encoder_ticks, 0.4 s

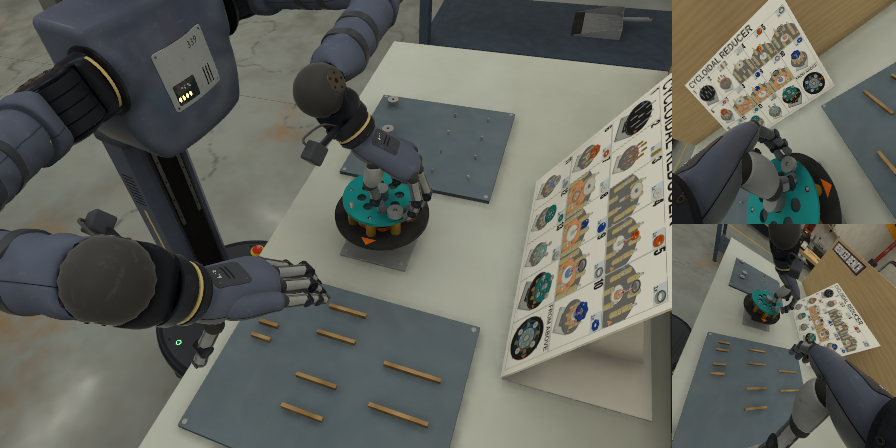R joints 112 65 -101 79 128 -79 -56, 539 -360 192, 0 0 -100, 34 94 0, 96, tips 15 -26 115, 21 119 115, 4 121 117, -12 121 113, -28 117 92. L joints 99 5 -95 87 63 -92 99, 565 -58 116, 0 -1 -100, -96 -28 0, 26, tips 15 -27 124, 23 -68 125, 6 -67 125, -10 -41 65, -22 -39 60. Torso joints 641. Base. Camera 830 -571 707, -41 55 -73, 85 51 -9
3321,2790,900,2948,3502,1144,1407,96,15,-26,115,21,119,115,4,121,117,-12,121,113,-28,117,92,3179,2103,972,3042,2762,1005,3171,26,15,-27,124,23,-68,125,6,-67,125,-10,-41,65,-22,-39,60,641,0,0,2048

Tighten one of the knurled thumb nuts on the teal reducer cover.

3322,2789,900,2948,3502,1144,1409,96,15,-26,115,21,119,115,4,120,117,-12,121,113,-28,117,92,3165,1991,981,2878,2812,825,3390,14,15,-33,124,23,-60,125,6,-62,125,-10,-40,65,-22,-39,60,641,0,0,2048
